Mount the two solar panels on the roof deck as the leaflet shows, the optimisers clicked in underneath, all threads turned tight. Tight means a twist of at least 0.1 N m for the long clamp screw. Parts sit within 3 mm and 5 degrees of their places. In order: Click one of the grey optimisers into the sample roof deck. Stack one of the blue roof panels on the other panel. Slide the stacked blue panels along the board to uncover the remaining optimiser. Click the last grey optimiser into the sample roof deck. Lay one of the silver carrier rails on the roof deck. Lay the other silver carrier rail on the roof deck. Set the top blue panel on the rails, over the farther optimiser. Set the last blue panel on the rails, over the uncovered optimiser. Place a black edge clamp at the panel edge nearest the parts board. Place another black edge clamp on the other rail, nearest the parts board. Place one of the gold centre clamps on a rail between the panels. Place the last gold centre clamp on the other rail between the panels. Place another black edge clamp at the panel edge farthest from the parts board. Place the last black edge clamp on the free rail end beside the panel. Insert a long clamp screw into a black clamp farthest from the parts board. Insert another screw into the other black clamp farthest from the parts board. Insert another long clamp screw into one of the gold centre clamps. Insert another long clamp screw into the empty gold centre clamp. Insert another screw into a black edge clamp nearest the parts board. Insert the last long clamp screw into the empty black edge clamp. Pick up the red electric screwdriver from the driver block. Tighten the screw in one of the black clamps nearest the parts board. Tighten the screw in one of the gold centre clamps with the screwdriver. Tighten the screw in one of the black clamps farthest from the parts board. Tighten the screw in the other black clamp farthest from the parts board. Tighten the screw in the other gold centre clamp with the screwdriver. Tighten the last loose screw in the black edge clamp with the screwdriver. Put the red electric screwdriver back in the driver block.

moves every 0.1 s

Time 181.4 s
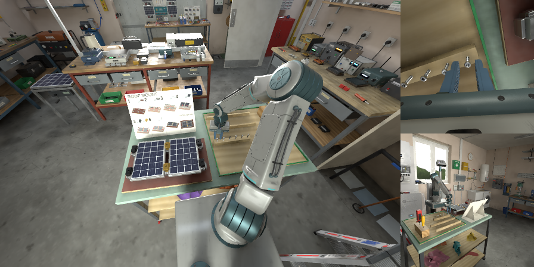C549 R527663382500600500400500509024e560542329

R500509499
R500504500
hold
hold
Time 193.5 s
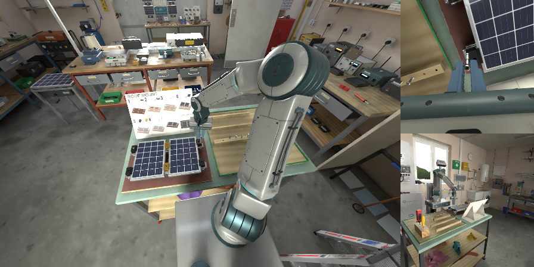C549 R497641366500600500400500509009e545528314

R441501473
R441501474500500500500
R441501474
R441501474
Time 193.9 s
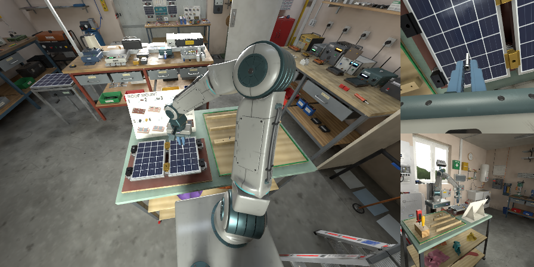C549 R471641354500600500400500509009e532528317

R441501473
R440500473
R440500473
R441500474
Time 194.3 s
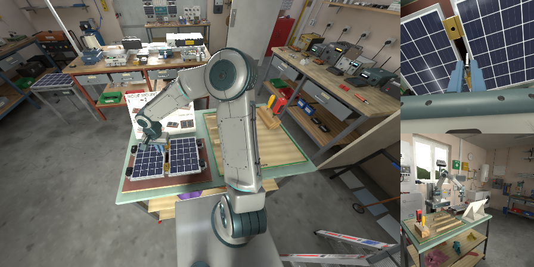C549 R446641342500600500400500509009e517532321

R441501474
R441501473
R441501473501500500500
R446501476
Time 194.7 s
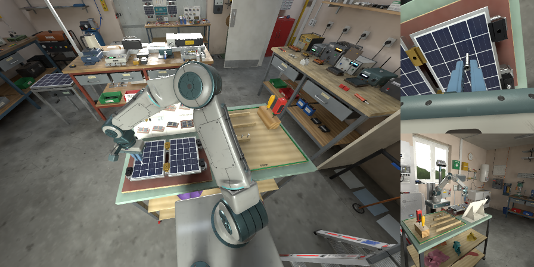C549 R424642332500600500400501509009e499538323

R452500479
R464500484
R476500489
R488500494
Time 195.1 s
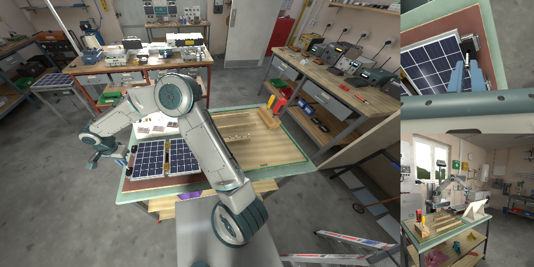C549 R407642325500600500400500509009e487545322

hold
hold
hold
R501503500499500500500
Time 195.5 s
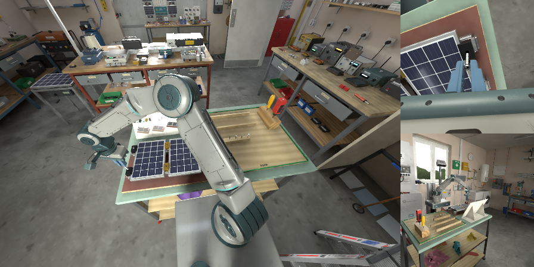C549 R407642324500600500400500509009e486545322

R501507500498500500500
R501509500
R500509500
R500511499
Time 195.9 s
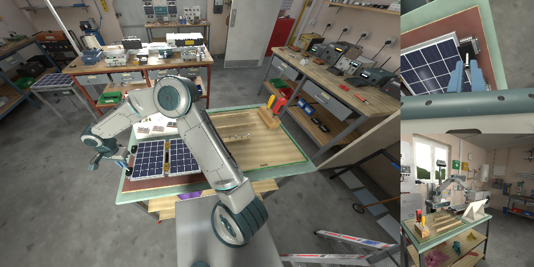C549 R407646324500600498400500509009e485547323

R500514500
R501518501
R501519501
R500517500
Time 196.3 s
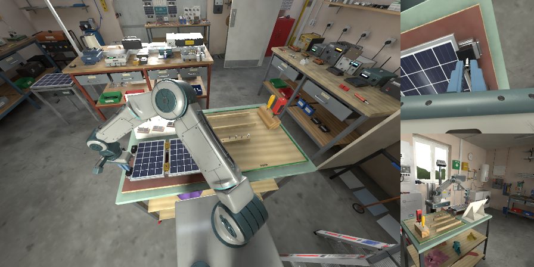C549 R407653324500600498400500509009e483549324

R500514499
R500510500
R500507500
hold
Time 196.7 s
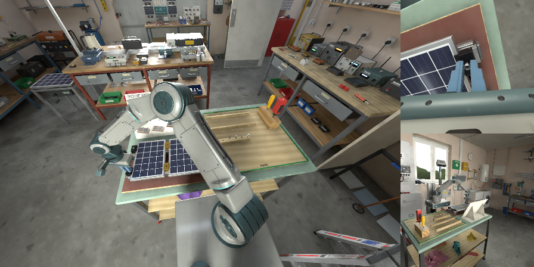C549 R407657324500600499400500509010e481552325

hold
R500501500500500500513
hold
hold
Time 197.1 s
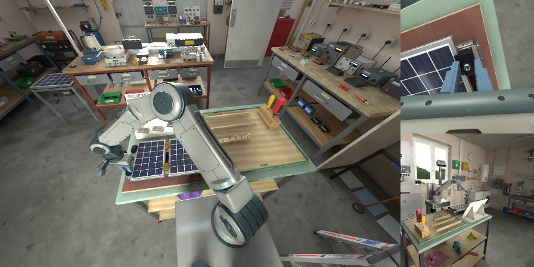C549 R407658324500600499400500509023e481552325

hold
R501498500
R502489500
R505480502
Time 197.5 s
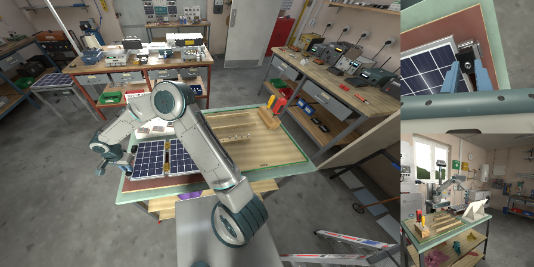C549 R407655324500600498400500509023e482551325

R516477507500501500500
R530480513500502500500
R545488520500503500500
R557497525500503500500e543480505
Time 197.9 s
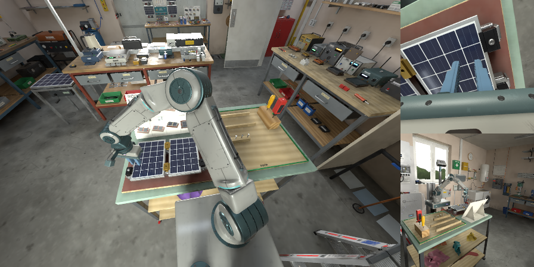C549 R422648331500600499401500512023e493543324

R563501527500503500500
R564502527500503500503
R564502526500504499500
R563502527500504499500
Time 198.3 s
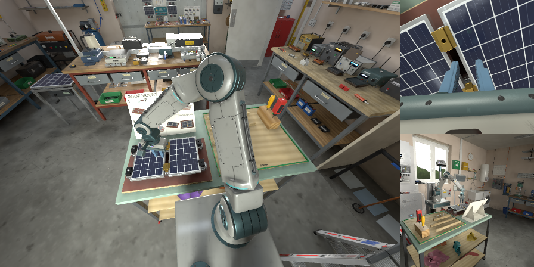C549 R449649343500600499402500518026e512535324

R563502527500503500500
R564502527500503500500
R563502527500503500500
R563502527500504499500
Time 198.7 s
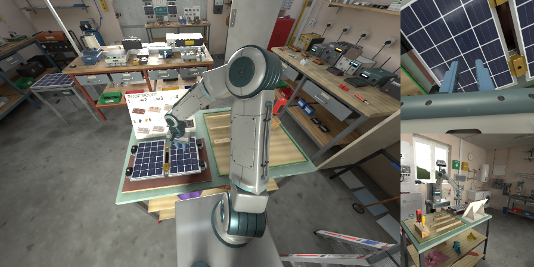C549 R476650355499600499402500522026e529531322

R563502527500504499500
R563501527500503500503
R563502527500503500500
R563502527500503500500
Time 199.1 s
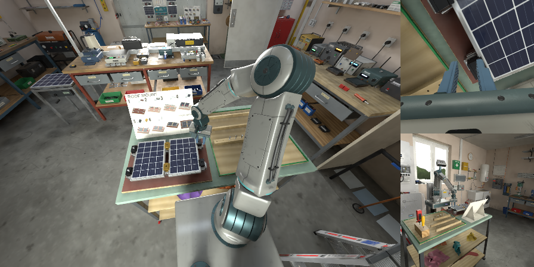C549 R500651365500600499404500526029e543530320

R563502527500503499500
R563502527501504499500
R563503527501504500500
R562503527500503500500
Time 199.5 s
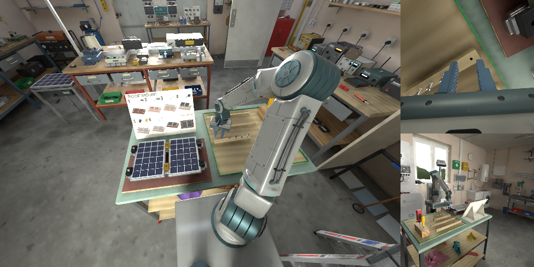C549 R527652377500600500405500531029e556533319

R556504525500503500500
R547506521
R530511513501502499500
R514515506
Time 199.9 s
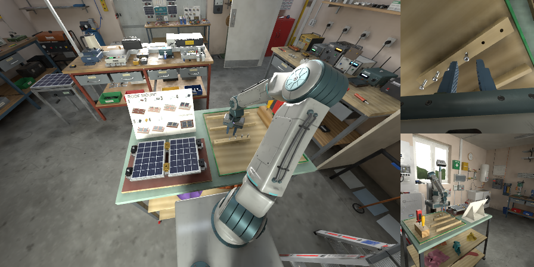C549 R547656385500600500406500535029e566539321

R503511502
R499504500500500500500
hold
hold
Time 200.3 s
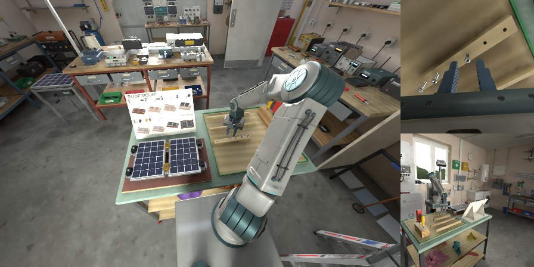C549 R548658386500600500406500535029e567540323

R500508500
R500516500500500500495
R500518499
R500515500
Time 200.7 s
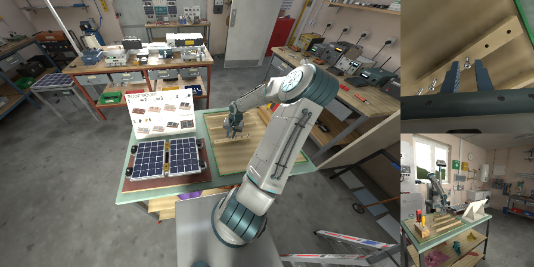C549 R548663385500600500406500535024e567543325

R500509500
hold
hold
R500500499500500500477
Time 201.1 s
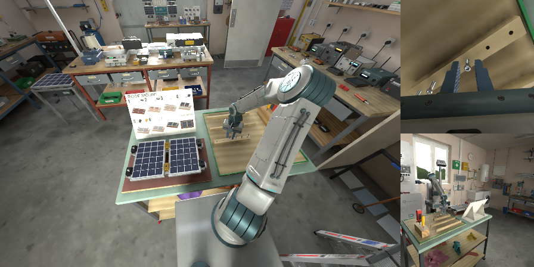C549 R548665386500600500406500535021e567544327

hold
R500500500
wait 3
R500488500
R500474500
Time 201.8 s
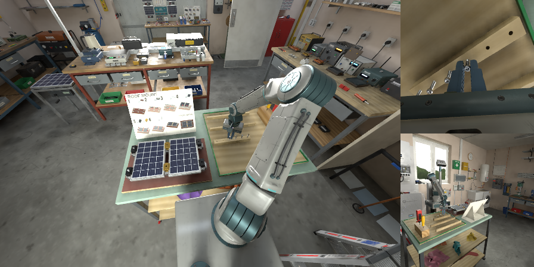C549 R548663385500600500406500535010e567543326

R499461500
R494456499
R475467495
R453482490
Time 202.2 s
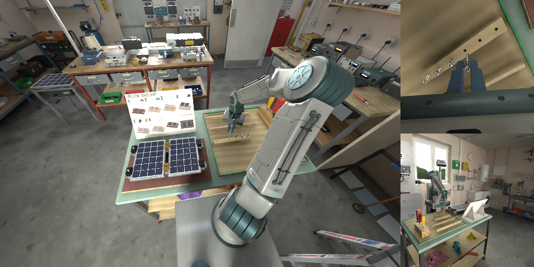C549 R543647385500600500406500535010e563535318

R438491488
R433492488
R432493486
R432493486
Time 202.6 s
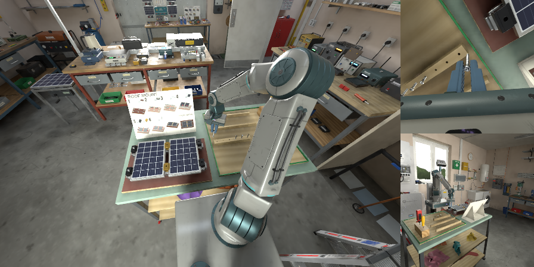C549 R516644379500600500406500535010e550531319

R431493486
R431493487
R432493487
R432493487500500500500
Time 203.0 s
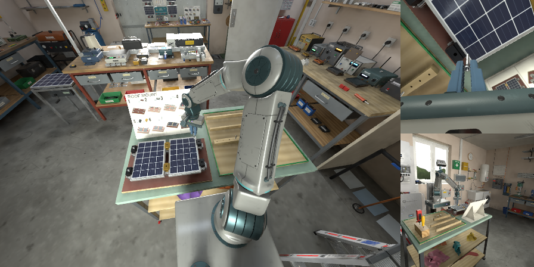C549 R490641374500600500406500535010e537531322

R432493486
R433493486
R439495488
R447499490e472513512
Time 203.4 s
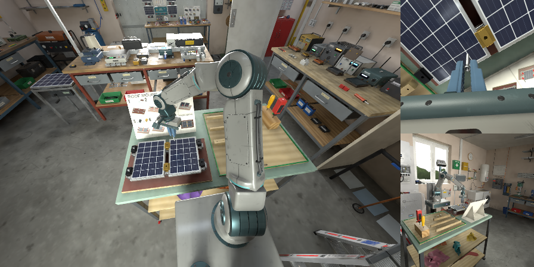C549 R458638367500600500406501535010e522535327

R466507493e481512511
R485513497
R497510500
R500504500
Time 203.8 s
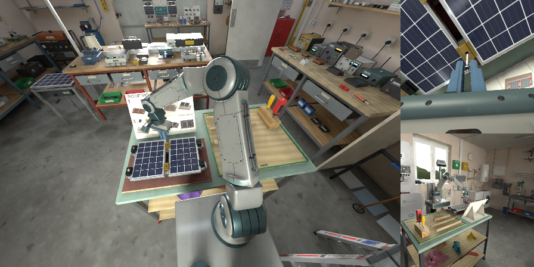C549 R449641365500600499406500535010e516539330

hold
hold
R502504501500500499500
R503507501499500499500
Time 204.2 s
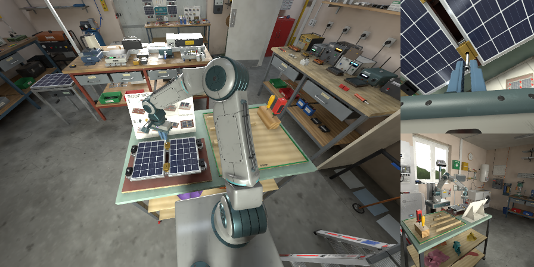C549 R449643365500600500406500535010e516539331

R502509501
R501508501
R500511500
R500514499
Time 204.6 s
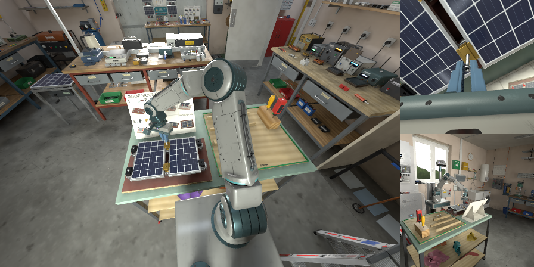C549 R449647366501600499406501535010e515541333

R500518500
R500519500
R501517500
R500514499
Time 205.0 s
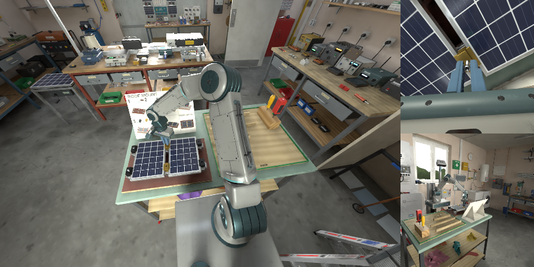C549 R449655366501600498406501535010e514544335

R500510500
R500507500
hold
R501501500
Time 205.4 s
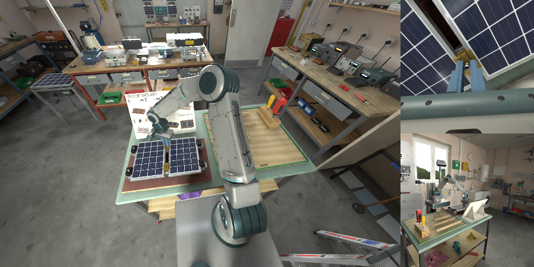C549 R449658366501600499406501535010e513546337

hold
hold
R501499500500500499514
hold
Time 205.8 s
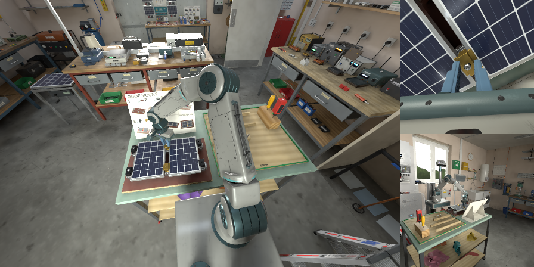C549 R450657366501600499406502535024e512546336

R500500500
hold
R500498500
R501489500
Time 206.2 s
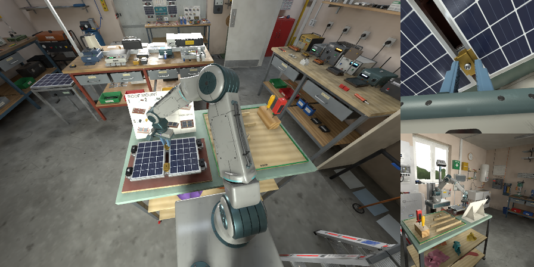C549 R450657366502600499406502535024e512546336

R505480501
R516478503
R529482506
R546492509500500501500
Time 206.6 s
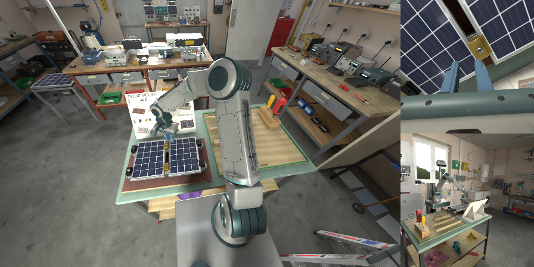C549 R456649367501600499406502535024e518540333

R560501511
R566505512
R566506513500500500503
R565506513
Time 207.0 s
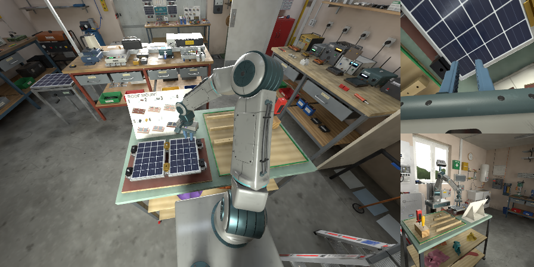C549 R486651373500600499406501535027e534536329

R566506512
R566506513500500500500
R566506513
R566506513
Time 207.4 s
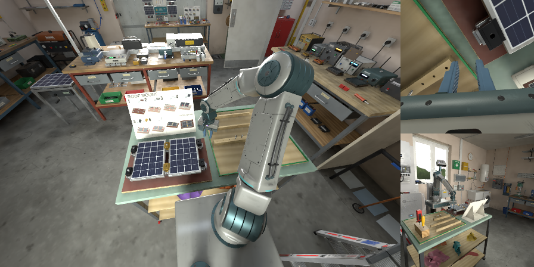C549 R511653378500600499406500535027e549535325

R566506512500500500500
R565506513
R564506513500500500503
R560506511e533511495
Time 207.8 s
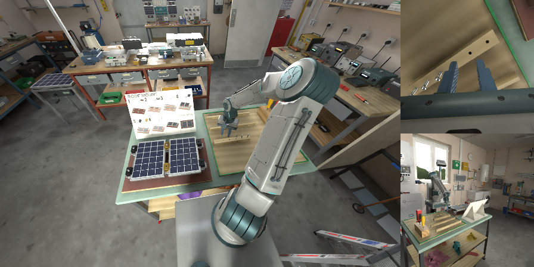C549 R542656384500600499406500535030e563538323

R554505510501500500500
R541504508
R527503506
R513501503
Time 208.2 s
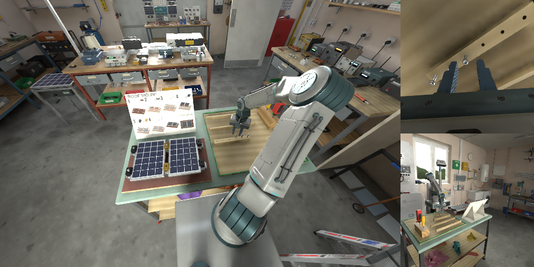C549 R557658387500600500406500535030e572542321

hold
hold
hold
hold
hold
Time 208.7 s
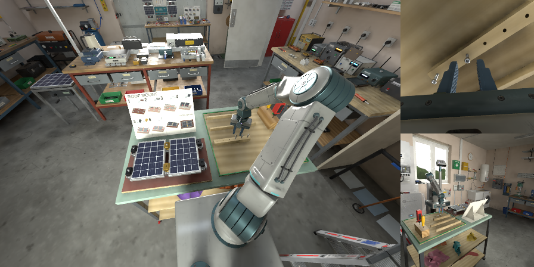C549 R558658387500600500406500535030e573542321

R500508500
R500515501500500500495
R500517501
R500514501
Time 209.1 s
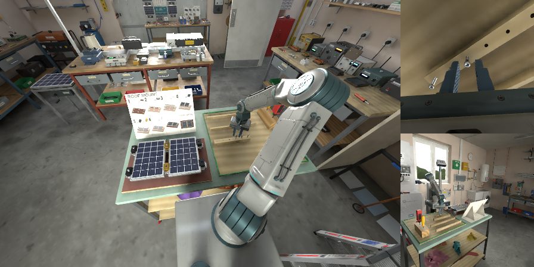C549 R558662387500600500406500535025e573545324

R500509500
hold
hold
R500500500500500500476
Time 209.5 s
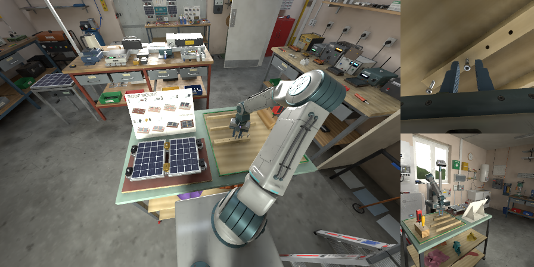C549 R558665388500600500406500535025e574546325

hold
R500500500
hold
hold
hold
